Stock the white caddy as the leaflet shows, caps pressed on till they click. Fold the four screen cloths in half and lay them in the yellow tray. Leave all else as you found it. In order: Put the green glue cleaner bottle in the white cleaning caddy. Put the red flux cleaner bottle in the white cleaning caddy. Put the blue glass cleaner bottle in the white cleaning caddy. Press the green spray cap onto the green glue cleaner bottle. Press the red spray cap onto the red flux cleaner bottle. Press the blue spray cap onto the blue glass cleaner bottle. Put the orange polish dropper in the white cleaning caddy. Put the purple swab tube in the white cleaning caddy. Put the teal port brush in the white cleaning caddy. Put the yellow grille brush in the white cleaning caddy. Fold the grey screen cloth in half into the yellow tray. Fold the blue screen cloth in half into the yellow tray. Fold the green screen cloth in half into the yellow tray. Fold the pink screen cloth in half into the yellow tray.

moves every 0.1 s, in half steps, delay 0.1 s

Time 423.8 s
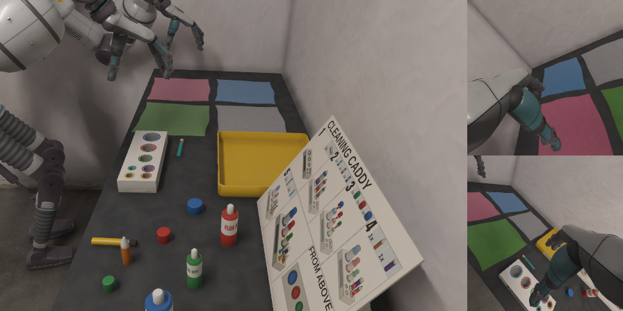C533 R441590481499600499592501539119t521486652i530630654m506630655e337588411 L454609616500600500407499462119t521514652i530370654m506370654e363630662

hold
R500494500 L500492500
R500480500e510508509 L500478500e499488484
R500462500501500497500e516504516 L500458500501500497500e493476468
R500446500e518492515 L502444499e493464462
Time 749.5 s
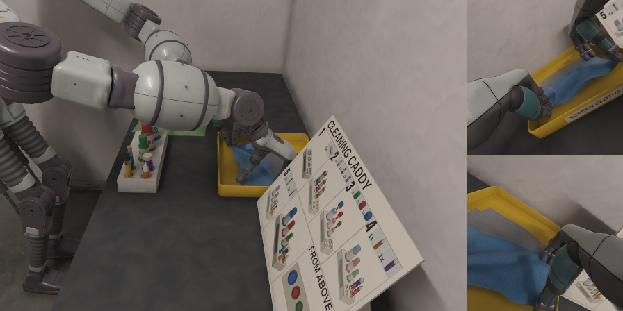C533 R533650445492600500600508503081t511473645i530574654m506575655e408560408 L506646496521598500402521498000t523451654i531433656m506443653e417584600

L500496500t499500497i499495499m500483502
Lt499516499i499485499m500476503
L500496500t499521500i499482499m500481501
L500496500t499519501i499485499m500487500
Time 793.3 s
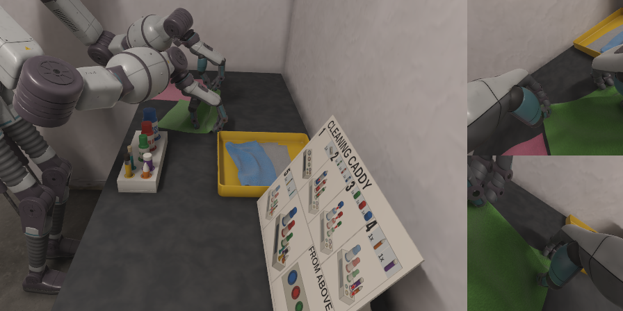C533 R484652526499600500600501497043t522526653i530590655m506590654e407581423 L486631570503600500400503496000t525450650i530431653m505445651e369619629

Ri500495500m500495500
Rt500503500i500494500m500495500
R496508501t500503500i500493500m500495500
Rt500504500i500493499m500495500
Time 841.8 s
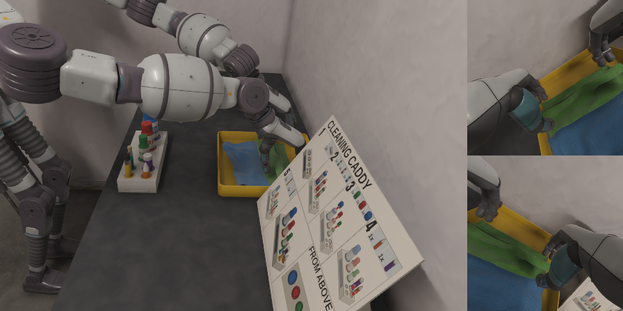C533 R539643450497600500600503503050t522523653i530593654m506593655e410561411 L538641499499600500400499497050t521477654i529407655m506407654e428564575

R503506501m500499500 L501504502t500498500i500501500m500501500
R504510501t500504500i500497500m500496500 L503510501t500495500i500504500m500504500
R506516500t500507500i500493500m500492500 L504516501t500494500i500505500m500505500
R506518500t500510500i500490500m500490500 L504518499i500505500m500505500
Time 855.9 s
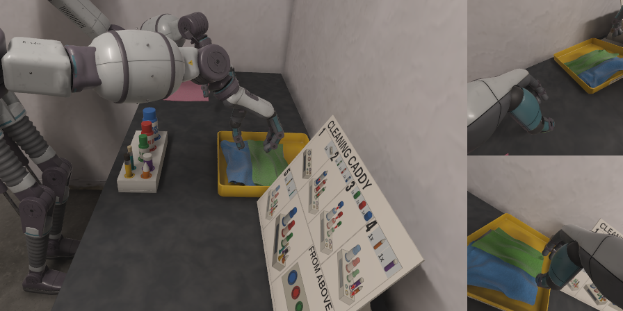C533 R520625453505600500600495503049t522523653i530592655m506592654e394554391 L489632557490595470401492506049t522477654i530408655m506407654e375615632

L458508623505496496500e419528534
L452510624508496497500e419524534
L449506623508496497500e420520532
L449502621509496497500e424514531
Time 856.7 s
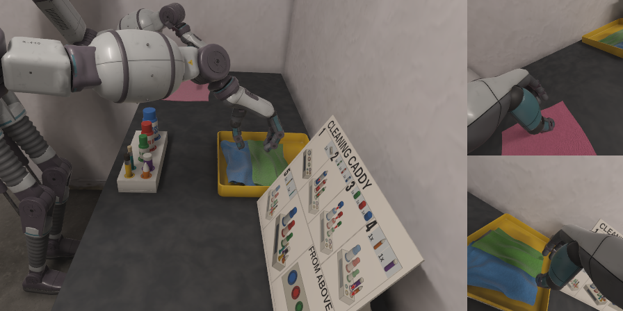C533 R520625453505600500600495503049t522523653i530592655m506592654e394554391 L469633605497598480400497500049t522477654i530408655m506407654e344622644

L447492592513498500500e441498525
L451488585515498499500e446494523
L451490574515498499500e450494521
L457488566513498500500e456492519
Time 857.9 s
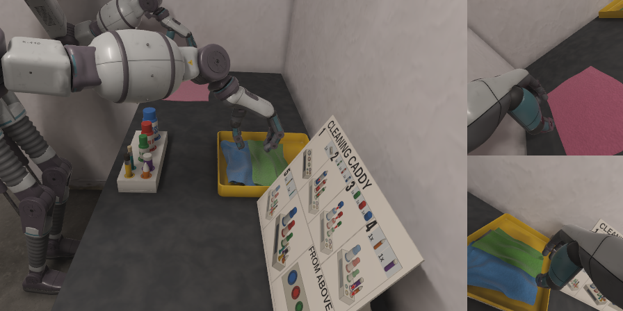C533 R520625453505600500600495503049t522523653i530592655m506592654e394554391 L446627642500600500400500497049t522477654i530408655m506407654e317619655

L500500500
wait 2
R492498520 L500502500
R485494541 L500504500
R475490564 L500506500
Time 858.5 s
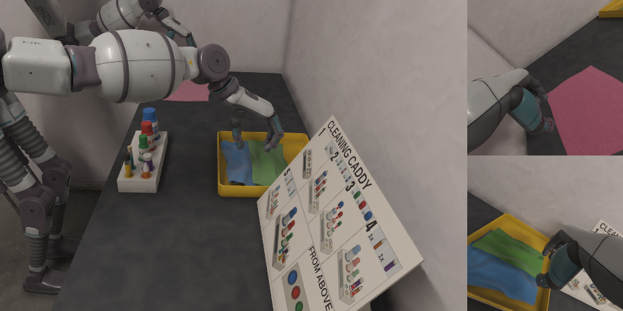C533 R519625455505600500600495503049t522523653i530592655m506592654e395555392 L446627642500600500400500497049t522477654i530408655m506407654e317619655

R469488576e513504513 L500508500
R465488584e516504516 L500508500
R467488583e519506519 L500508500
R467490583e520510523 L500508500
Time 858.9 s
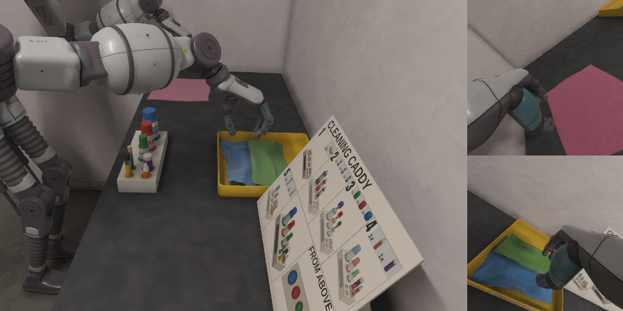C533 R513622469505600500600495503049t522523653i530592655m506592654e396556394 L446629642500600500400500497049t522477654i530408655m506407654e317619654

R467490583e524510526 L500508500
R468488585e525510529 L502506499
R466488586e526512533 L500508500
R467488583501500502500e527512535 L500508500
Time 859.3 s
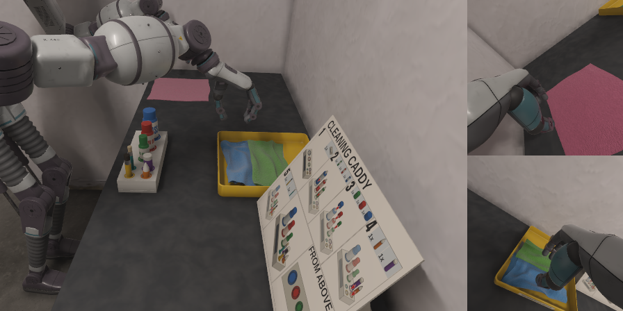C533 R506620489505600500600495503049t522523653i530592655m506592654e402558401 L447630642500600500400500497049t522477654i530408655m506407654e316619654

R467488583e529512536 L500510500
R468488585e531512540 L500508500501500502500
R467488583e531512542 L500508500
R467488583e531510546 L500506500
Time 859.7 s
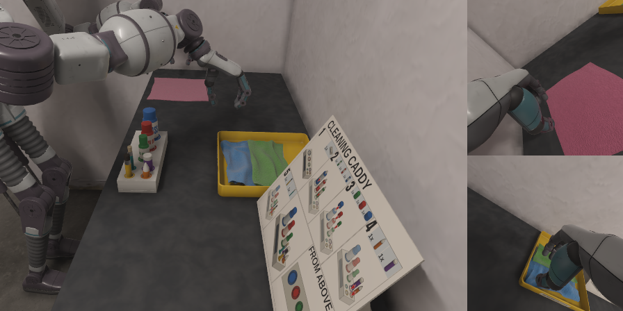C533 R498617507505600500600495503049t522523653i530592655m506592654e408561409 L446632642499600500400499497049t522477654i530408655m506407654e316620653

R465492584e532512548 L499510498
R463494583 L500508500
R460502581499500503500 L500510500
R459508578 L500508500
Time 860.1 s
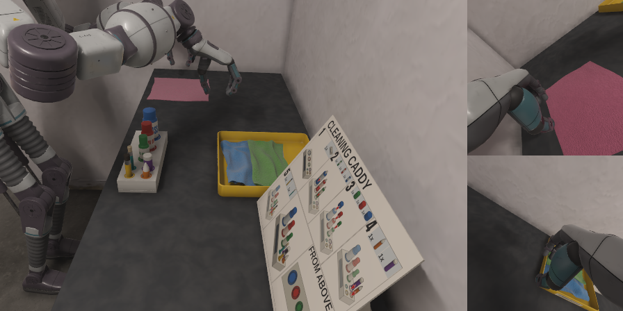C533 R492616523505600500600495502049t522523653i530592655m506592654e413563417 L446634642499600500400499497049t522477654i530408655m506407654e316620653

R457512578e522518552 L500506500
R454520575501498502500e520520552 L500508500
R454518575e519522555 L500508500
R451522574499500503500e516526558 L499508498
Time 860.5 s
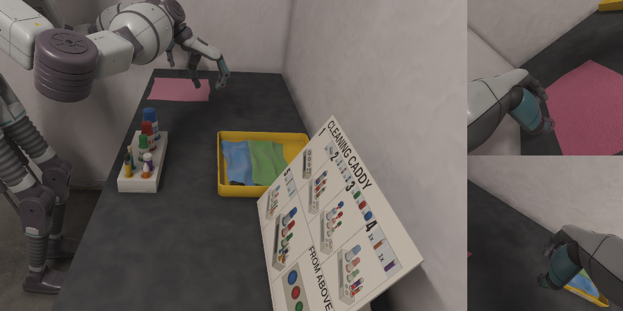C533 R482618541503600500600497503049t522523653i530592655m506592654e419569431 L447636642499600500400499497049t522477654i530408655m506407654e315620652

R452520576e515524562 L500506500
R454520575501500502500e513524563 L500508500
R452522576501500504500e511526564 L500510500
R452520576e510526566 L500508500
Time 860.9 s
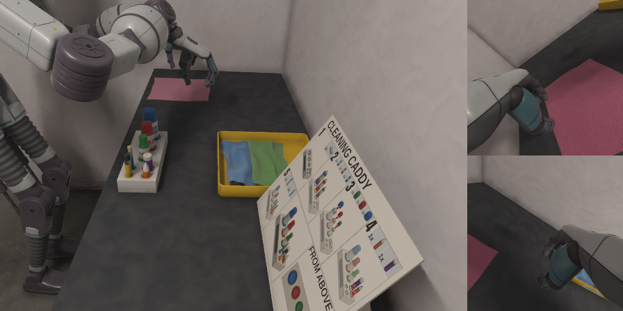C533 R471623557502600500600498503049t522523653i530592655m506592654e422575444 L446637641499600500400499497049t522477654i530408655m506407654e314621652

R454518575e509524569 L500506500
R453522573499500503500e505524570 L500508500
R451522574e503524571 L500508500
R452518576e502522573 L500508500
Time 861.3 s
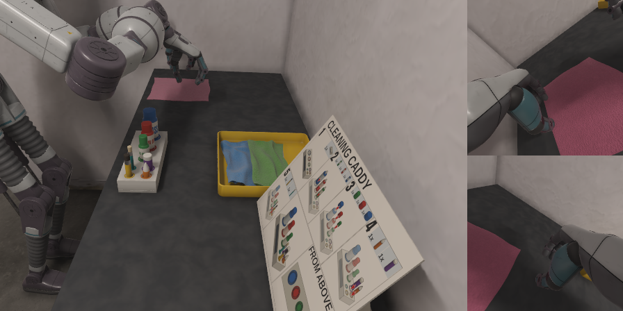C533 R461627573500600500600500503049t522523653i530592655m506592654e423580459 L446639641499600500400499497049t522477654i530408655m506407654e314621651

R454522575501500502500e500522572 L500510500
R458528567 L500508500
R465534557 L500506500
R478546535 L500506500
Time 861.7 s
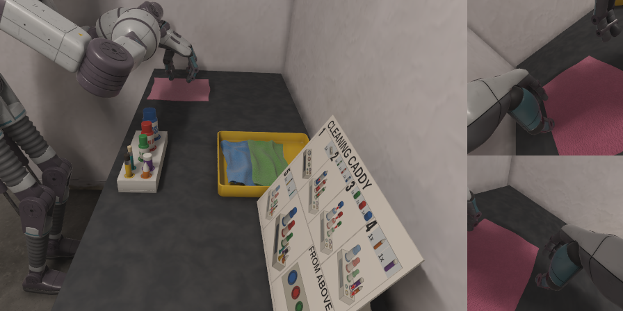C533 R452632588499600500600501503049t522523653i530592655m506592654e422585473 L446641641499600500400499497049t522477654i530408655m506407654e313621651

R491550516e487518513 L502504499
R497548503e490514501 L501504497
R500534500 L499502498
R499520498
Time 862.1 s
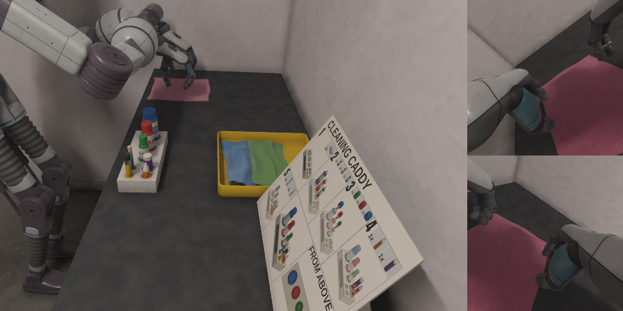C533 R449641592499600500600501503049t522523653i530592655m506592654e420588475 L447642641499600500400499497049t522477654i530408655m506407654e313621651

R500506500 L501500502
hold
hold
hold
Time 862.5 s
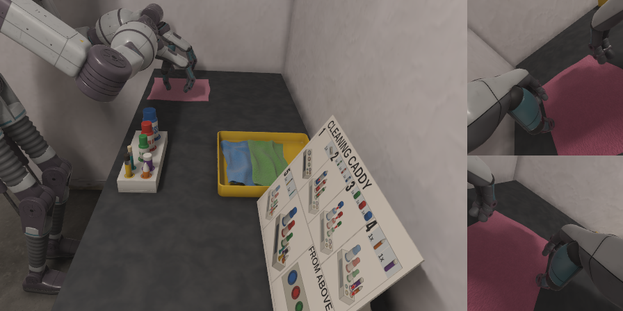C533 R449644592499600500600501503049t522523653i530592655m506592654e419589475 L447642641499600500400499497049t522477654i530408655m506407654e313621650

R500504500 L499504498
R500508500 L500510500
R500510500 L500514500
R500510500501500502500 L500512500
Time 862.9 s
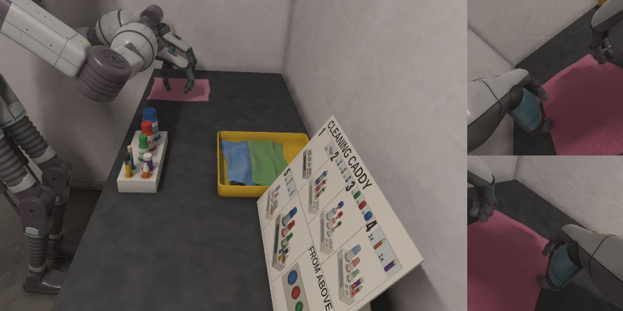C533 R449645592499600500600501503049t522523653i530592655m506592654e419589475 L447643641499600500400499497049t522477654i530408655m506407654e313622650

R502510499 L500512500
R502510499 L500512500
R502510499 L500512500
R501512502 L500512500500498500500
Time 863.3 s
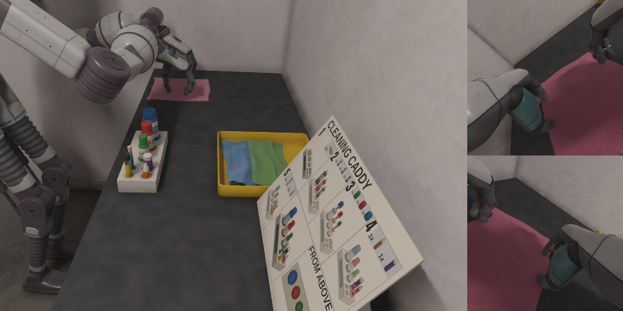C533 R450647592498600500600502503049t522523653i530592655m506592654e418590475 L447646641499600500400499497049t522477654i530408655m506407654e312622649

R501510502 L500512500
R500510500 L502512499
R500510500 L502512499
R500510500 L499512498
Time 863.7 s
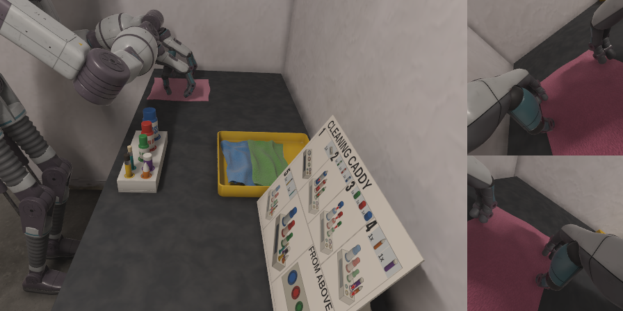C533 R450649592498600500600502503049t522523653i530592655m506592654e418591475 L447648641499600500400499496049t522477654i530408655m506407654e312623649

R500508500 L499510498
R500506500498500501500 L500506500
hold
R500500500500500500500
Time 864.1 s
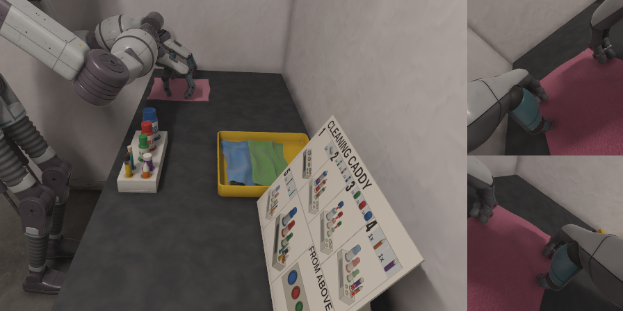C533 R450651592498600500600502503049t522523653i530592655m506592654e417592475 L447650641499600500400499496049t522477654i530408655m506407654e311623648

hold
hold
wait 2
R500498500
hold
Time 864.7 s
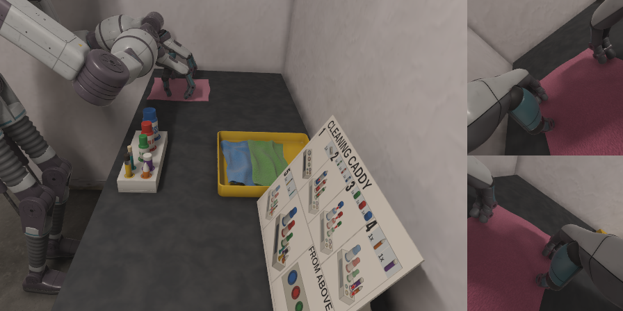C533 R450651592498600500600502503049t522523653i530592655m506592654e417592475 L447650641499600500400499496049t522477654i530408655m506407654e311623648

hold
hold
R500502500
R500504500 L500504500
R500506500 L500506500
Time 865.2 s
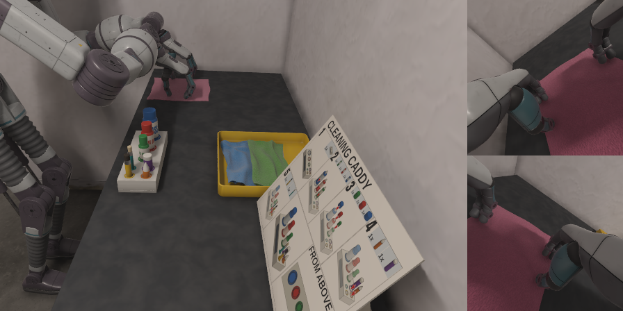C533 R450651592498600500600502503049t522523653i530592655m506592654e417592475 L447650641499600500400499496049t522477654i530408655m506407654e311623648

R500506500 L500506500
R500506500 L500506500
R500506500 L500508500
R501506502
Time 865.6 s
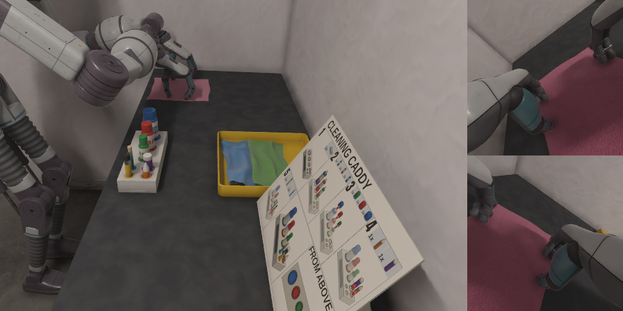C533 R450652592498600500600502503049t522523653i530592655m506592654e417592475 L447651641500600500400500497049t522477654i529408655m506407654e311623648

R501508502 L500508500501500502500i501500500
Rt500501500 L500506500
R500506500m500500501
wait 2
Lt499500499
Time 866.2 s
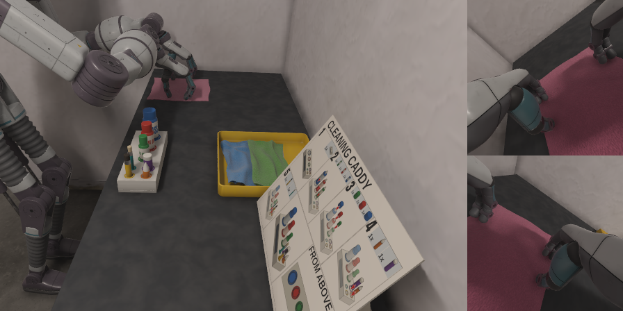C533 R450652592499600500600501503049t521523653i530592655m506592654e416593475 L447651641500600500400500496049t522477653i530408655m506407654e311623648

R500506500500500500500 L500506500500500500500i500500499
R500506500499500498500
Rt500502500m500501501
Lt500498500i500501500m500501500
Lt501494500i500504500m500502500
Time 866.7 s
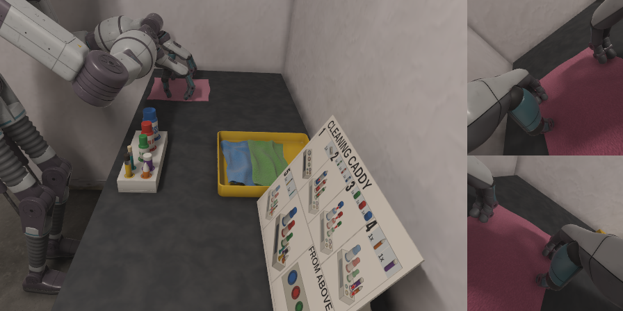C533 R449652592500600500600500503049t521523653i530592655m506592655e416593475 L447651641500600500400500496049t521476652i530407654m506407654e311623647

Lt501489499i500508500m500504499
Lt501488498m500504499
Lt501492499
L500506500t500499500m500502500
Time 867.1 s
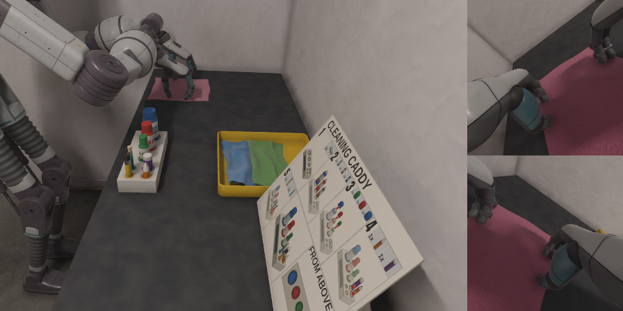C533 R450652592500600500600500503049t521523653i530592655m506592655e416593475 L447651641500600500400500496033t522466651i530412654m506411653e311623647

Lt499509502i500496501m500498501
R500506500t500504500i500497500m500496500 Lt499504502i500502501m500501501
Rt500505500i500495500m500494500 Lt499499501i500504500m500504500
Rt500505500i500495500 Li500505500m500505500
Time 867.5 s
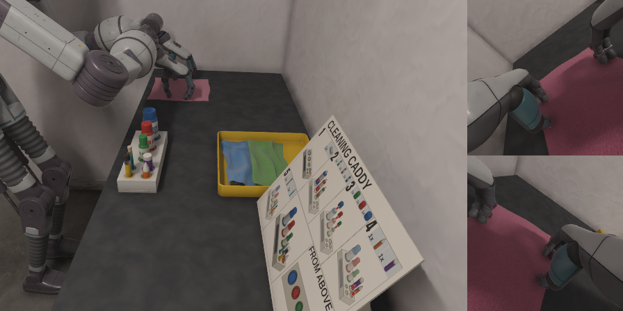C533 R449652592499600500600501503045t521524653i530590655m506590655e416593475 L447651641501600500400501496035t522468653i530413655m506413654e310623647

Rt500506500i500495500m500494500 L500508500500502500500t500497500i500506499m500505500
Ri500495500m500494500 Lt500497500i500506499m500504500
Rt500501500i500495500m500494500 Lt500496500i500505500m500504500
Ri500495500m500494499 L501506502i500503500m500504500
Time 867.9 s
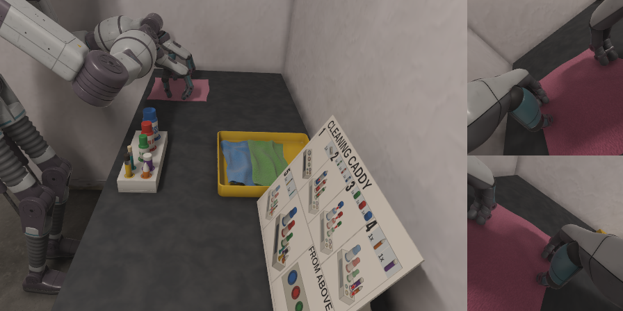C533 R449652592499600500600501503037t521526654i530584655m506584655e416593475 L447651641501600500400501497028t522467653i530419654m506418654e310623648

Ri500495500m500494499 Lt500496500i500504500m500504500
Ri500495500m500494500 Lt500495500i500505500m500504500
Ri500495500m500495500 Lm500504500
R502508499i500495500m500495500 Lt500494499i500504500m500504500
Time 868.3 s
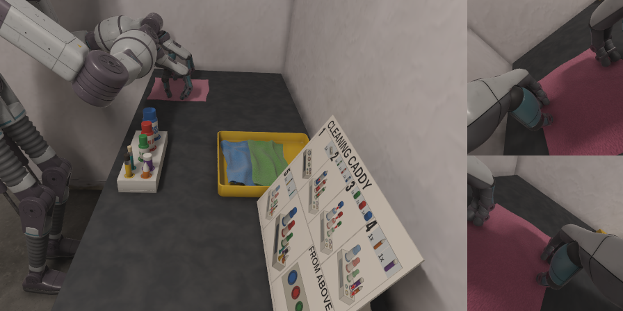C533 R449652592499600500600501503032t521525654i530578655m506577655e416593475 L447651641500600500400500497022t522466654i530424654m506423654e310623648

Ri500494500m500494500 Lt500493499i500505500m500505500
Ri500494500m500494500 L503506501m500505500
Ri500493499m500494499 Lt499493499i500505500m500505500
Ri500498499m500494499 Lt500493499i500505500m500505500
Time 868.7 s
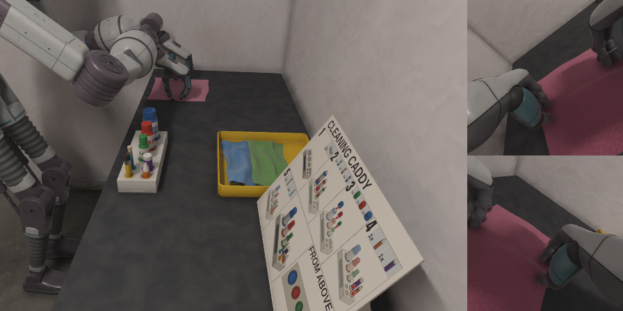C533 R450652592500600500600500503027t521525654i530574656m506570655e416593475 L447651641500600500400500497013t522464654i530430655m506430654e310623648

Rm500494500 Lt500492499i500505500m500505500
R500506500m500495500 Li500505500m500505500
R500506500m500495500 Lt500492500i500506500m500505500
Rt501511499i500495499m500498499 Lt500492499i500506499m500505500
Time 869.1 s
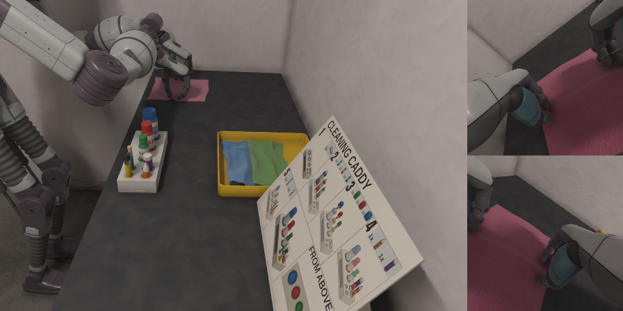C533 R450652592500600500600500503023t521525654i530573655m505564655e416593475 L446651641500600500400500497004t522461654i530436655m506436655e310623648

R500508500t502523495i500488496m501495497 Lt500491499
Rt503534491i499481493m501490495 Lt500489499
Rt503531490i499482493m501489495
Rm501491496 Lt500489499
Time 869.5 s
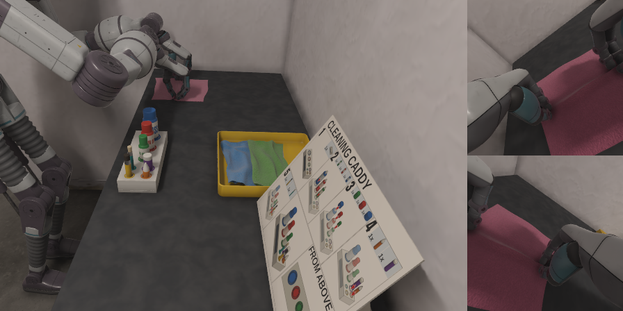C533 R449652592500600500600500503000t522543651i529563652m506560653e416593475 L446651641500600500400500497000t522457655i530439654m506439655e310623648

Rt502523492i500486494m501491496 Lt500487498
R502504499t502524491i499484493m501491496 Lt501481494i500507497m500504498
Ri499483493 Lt502471489i499516494m501508496
Rt502525491i500482493 Lt504463483i498522490m501511494
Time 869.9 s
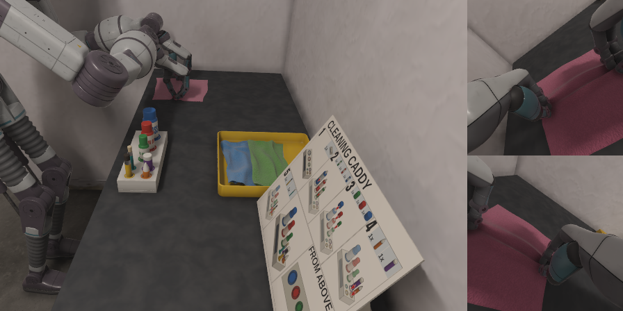C533 R449652592500600500600500503000t523544651i529563653m507558653e416593475 L447651641500600500400500497000t521451654i531439654m506440654e310623648

hold
Rt501525491
Rt501526490i494483492 Lt505467485m501507496
R499506498500500500500 L500500500t505467485
L502498499t504475489i498512495m500501498
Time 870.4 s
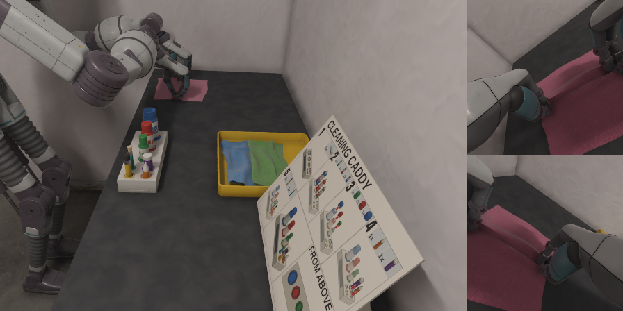C533 R450652592500600500600500503000t524545652i535561654m507556652e416593475 L447651641501600500400501497000t521449654i531439654m506443653e310623648

Ri492484493 L503492501t502498497i499494500m499488501
L503488501t501520500i501478502m499475503
L503488501t501523501i501475501m499473503
R501506497t501526490 L504492499501500502500t500523501i500481500m500484500
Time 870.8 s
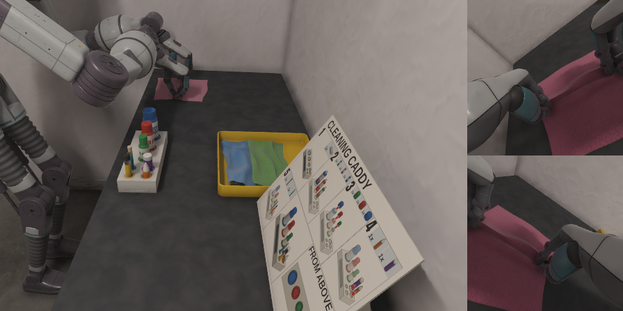C533 R449652592500600500600500503000t524545652i537559653m507556652e416593475 L447649641501600500400501497012t522458653i531426656m506426655e311623648

L506496500i499488499m500486500
L506498500
L504500501m500495500
L504502501
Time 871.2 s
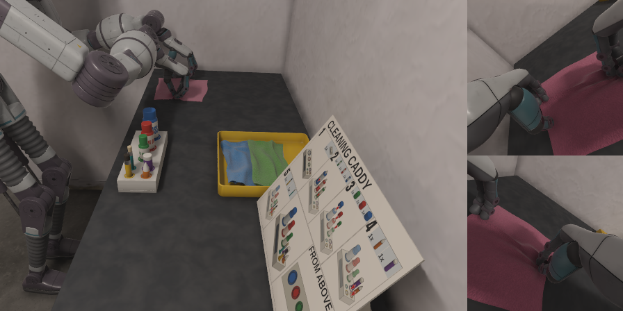C533 R449652592500600500600500503000t524546652i537559654m507556652e416593475 L448648641500600500400500497045t521474653i530409655m505408655e313623649

R501506497 L504504501
L504504501
L504504501
L502506499
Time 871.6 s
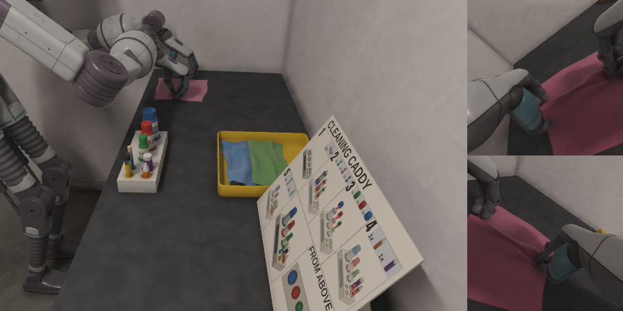C533 R449652592500600500600500503000t524546652i537559654m507556652e416593475 L449648641500600500400500497046t521475653i530409655m505409654e313623649

L500508500
L500508500
L502506499
L502506499
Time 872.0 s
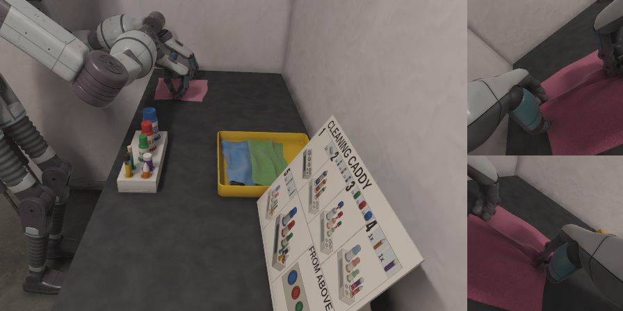C533 R449652592500600500600500503000t524546652i537559654m507556652e416593475 L449650641500600500400500497046t521475653i530409655m505409654e313623648

L500506500
hold
hold
hold
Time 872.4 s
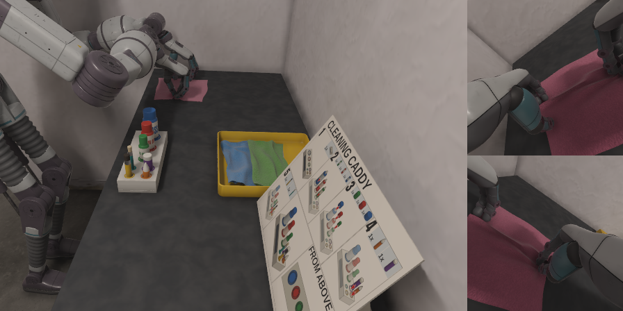C533 R449652592499600500600500503000t524546652i537559654m507556652e416593475 L449651641500600500400500497046t521475653i530409655m505409654e313623648

L502502499
L502506499
L500508500
L500508500499500503500
L500508500
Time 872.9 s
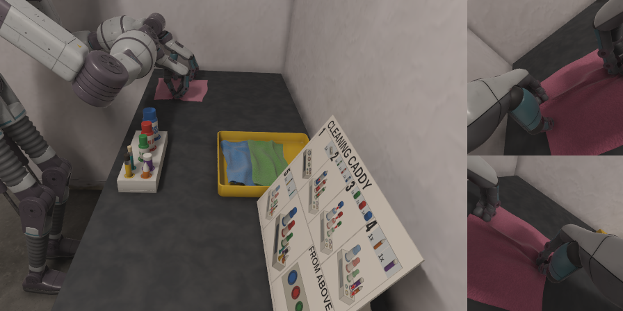C533 R449652592500600500600500503000t524546652i537559654m507556652e416593475 L449651641500600500400500497046t521475653i530409655m505409654e313623648

hold
hold
Lt500497500i500503500m500502500
Lt500494500i500506500m500505500
hold
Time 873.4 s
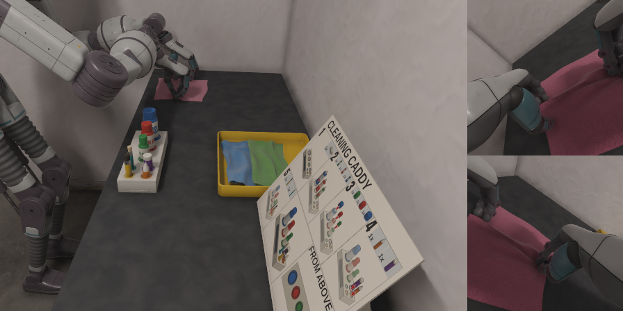C533 R449652592500600500600500503000t524546652i537559654m507556652e416593475 L449651641500600500400500497043t521473653i530409655m505410654e313623648

Lt500495500i500502500m500505500
Lt500496500m500505500
Lt500496500m500505500
L498506501t500496500m500505500
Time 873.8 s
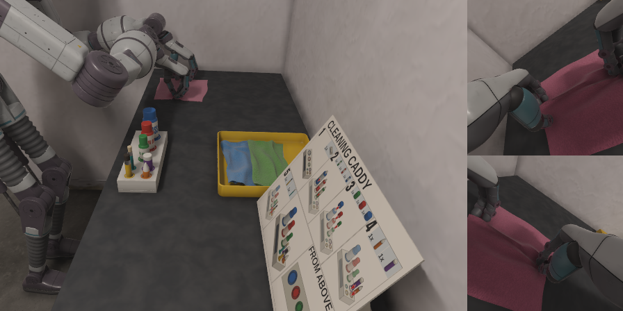C533 R449652592499600500600500503000t524546652i537559654m507556652e416593475 L449651641500600500400500497033t522467653i530410655m505417654e313623648

Lt500496500m500505500
L498508501501500502500t500496500m500505500
Lt500496500m500505500
Lt500496500m500505500
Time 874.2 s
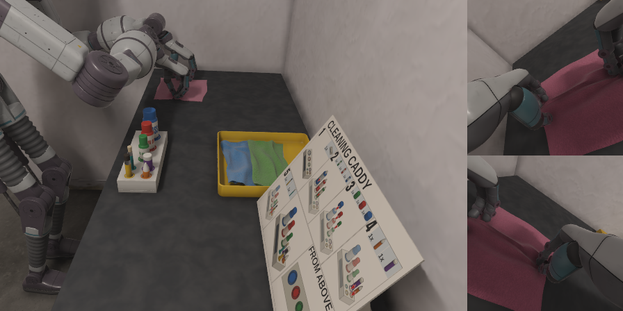C533 R449652592500600500600500503000t524546652i537559654m507556652e416593475 L449651641500600500400500497026t522463654i530410655m505423655e313623648

Lt500495500m500505500
Lt500494500m500505500
Lt500494499m500506499
L500506500t500492499m500506499
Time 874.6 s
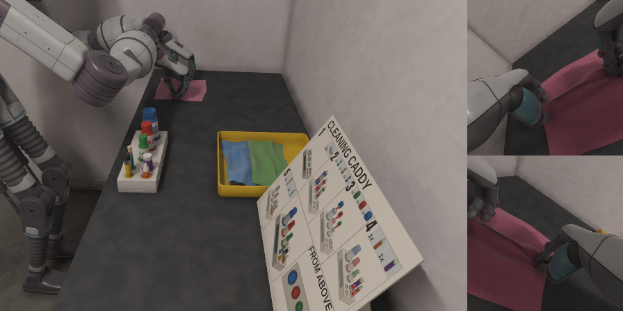C533 R449652592500600500600500503000t524546652i537559654m507556652e416593475 L449651641500600500400500497022t522461654i530411655m505427655e313623648

Lm500506500
Lt500494500m500506500
L500508500t500495500m500500499
Lt500495500
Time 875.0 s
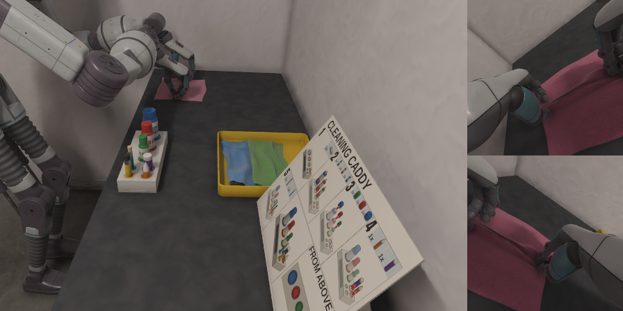C533 R449652592499600500600501503000t524546652i537559654m507556652e416593475 L449651641500600500400500497011t522454654i530412655m505432655e313623648

Lt500494499
Lt500494499
L503506501t500497499i500503499m501501500
L503506501t501485495i500511498m501505498
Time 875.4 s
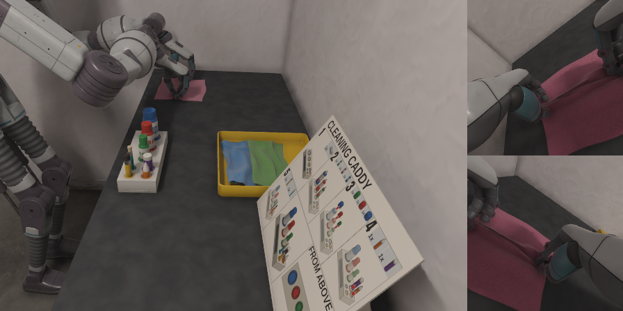C533 R449652592500600500600500503000t524546652i537559654m507556652e416593475 L449651641499600500400499497010t522451654i530412655m505430654e313623648

Lt502474489i500518495m501509496
Lt503470486i500519494m500511495
L500506500i500513496
hold
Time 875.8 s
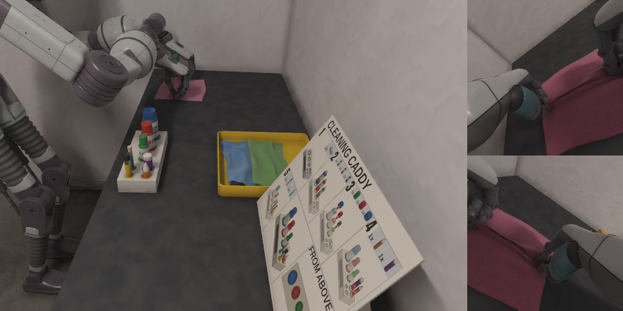C533 R449652592499600500600500503000t524546652i537559654m507556652e416593475 L449651641499600500400499497000t523442651i530422652m505431654e313623648

L500506500t502477489
hold
L500508500m502510496
hold
hold
Li499513496
hold
hold
L499506498t502476489
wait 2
L500508500t502476488
Lm501511495
